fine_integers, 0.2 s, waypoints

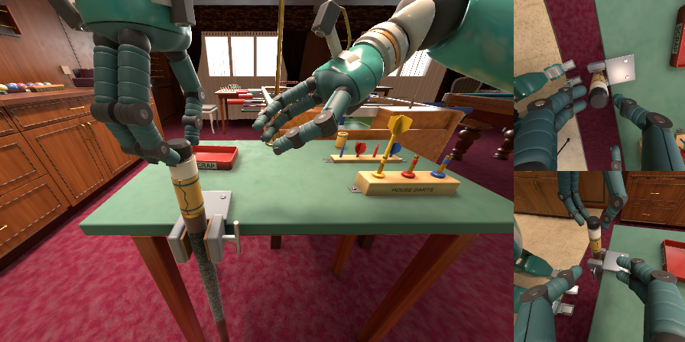R 418 -68 158, -10 81 -57, 99 13 0, 49, tips 0 -34 145, 12 32 147, -12 32 147. L 394 52 163, 1 -1 -100, 92 -39 1, 37, tips 0 28 146, 12 -27 147, -12 -27 147. Base. Head -8 30. Camera 196 -13 231, 86 -12 -49, -14 -99 0
41845,-6766,15818,-15187,-17282,-7950,4922,0,-3386,14520,1152,3247,14678,-1151,3247,14678,39426,5163,16335,26059,17299,88,3711,0,2759,14572,1152,-2656,14675,-1152,-2668,14676,0,0,0,-1395,5172

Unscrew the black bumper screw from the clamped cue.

41840,-6754,15822,-15187,-17283,-7950,5011,0,-3452,14528,1152,3279,14652,-1151,3279,14652,39430,5178,16334,29467,10675,126,3681,0,2752,14579,1152,-2693,14683,-1152,-2637,14650,-3,13,-1,-1394,5168
